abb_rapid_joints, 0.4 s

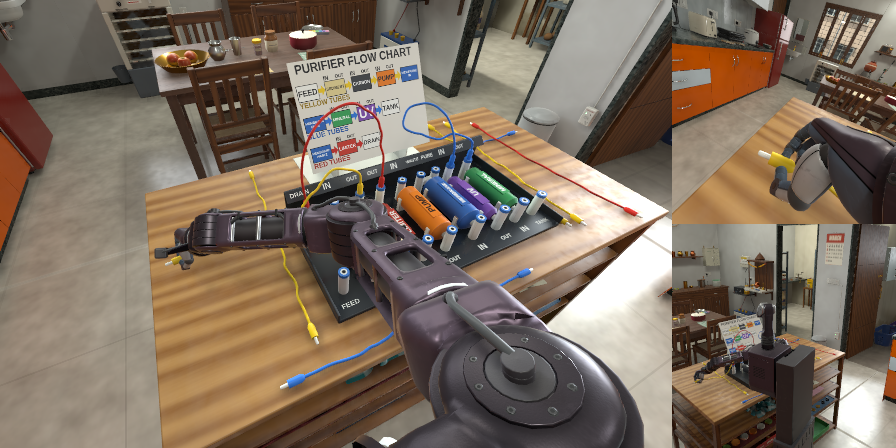R joints 63 28 -81 71 37 -39 80, 654 -68 67, 14 40 -91, 98 -19 7, 3, tips 14 28 90, 16 48 91, 5 37 53, -8 35 47, -18 35 43. Torso joints 754. Base. Head -41 46. Camera 113 -55 616, 53 -45 -72, -65 -76 0
MoveAbsJ [63.2,28.1,-81.2,70.8,37.1,-39.1,79.6], vmax, fine, tool0;
g_MoveTo 2.5;
Set_thumb [14.1,27.6,90.0];
Set_index [15.6,48.0,91.2];
Set_middle [5.3,37.4,53.2];
Set_ring [-8.5,35.2,47.2];
Set_little [-18.1,34.9,42.6];
Set_torso [753.8];
Set_base [0.0,0.0,0.0];
Set_head [-40.7,45.7];

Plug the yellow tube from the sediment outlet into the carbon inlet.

MoveAbsJ [68.4,35.7,-84.7,82.0,37.5,-40.1,67.9], vmax, fine, tool0;
g_MoveTo 0.0;
Set_thumb [17.2,46.5,78.7];
Set_index [19.5,29.7,78.6];
Set_middle [5.3,37.0,53.4];
Set_ring [-8.6,35.4,47.2];
Set_little [-17.8,34.9,42.5];
Set_base [-0.1,0.0,0.0];
